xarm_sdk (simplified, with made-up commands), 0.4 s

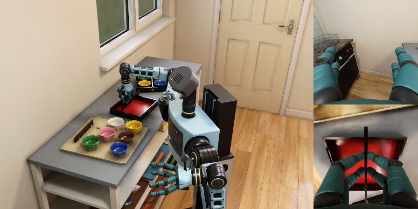R 220 -578 929, -3 -4 -100, 71 -70 1, 0, tips 19 -8 130, 19 9 131, -19 8 131, -19 -8 130. L 341 379 1131, 94 -32 -7, -33 -93 -14, 112, tips 19 66 131, 19 -66 131, -19 -66 131, -19 66 131. Base. Camera 603 1221 1928, -27 -83 -49, -95 31 0
right.set_servo_cartesian([219.8, -577.6, 928.6, 179.7, 2.9, 45.3])
right.set_gripper_position(2)
right.move_thumb(18.6, -7.8, 130.4)
right.move_index(18.6, 8.7, 130.6)
right.move_middle(-18.6, 8.4, 130.5)
right.move_ring(-18.6, -8.2, 130.4)
left.set_servo_cartesian([341.0, 378.7, 1131.2, -116.2, -80.8, -82.9])
left.set_gripper_position(850)
left.move_thumb(18.6, 66.1, 131.0)
left.move_index(18.6, -66.2, 131.0)
left.move_middle(-18.6, -66.2, 131.0)
left.move_ring(-18.6, 66.2, 131.0)
base.move(0.0, 0.0, 0.0)

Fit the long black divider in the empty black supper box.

right.set_servo_cartesian([195.6, -588.8, 920.3, 180.2, 3.6, 44.6])
right.set_gripper_position(4)
right.move_thumb(18.6, 3.3, 125.1)
right.move_index(18.6, -9.6, 121.1)
right.move_middle(-18.6, -9.8, 121.2)
right.move_ring(-18.6, 9.0, 121.0)
left.set_servo_cartesian([341.2, 378.6, 1131.2, -116.2, -80.8, -82.8])
base.move(-0.1, -0.1, 0.0)
